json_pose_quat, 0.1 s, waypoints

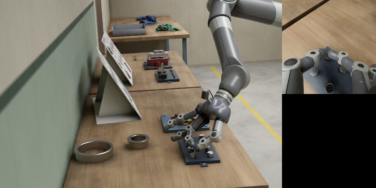R 515 557 59, 49 58 -64, 78 -63 2, 4, tips 0 -20 173, 30 121 160, 0 8 172, -30 116 164. Base. Camera 433 1893 612, 18 -95 -27, -98 -17 -6
{"arm": {"position": [0.515, 0.557, 0.059], "rotation": [0.172, -0.817, -0.393, -0.385], "gripper": 0.004, "thumb": [0.000, -0.020, 0.173], "index": [0.030, 0.121, 0.160], "middle": [0.000, 0.008, 0.172], "ring": [-0.030, 0.116, 0.164]}, "base": [0.000, 0.000, 0.000]}

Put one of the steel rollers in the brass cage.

{"arm": {"position": [0.515, 0.556, 0.059], "gripper": 0.027, "thumb": [0.000, -0.027, 0.176], "index": [0.030, 0.124, 0.157], "middle": [0.000, 0.024, 0.178], "ring": [-0.030, 0.123, 0.159]}}
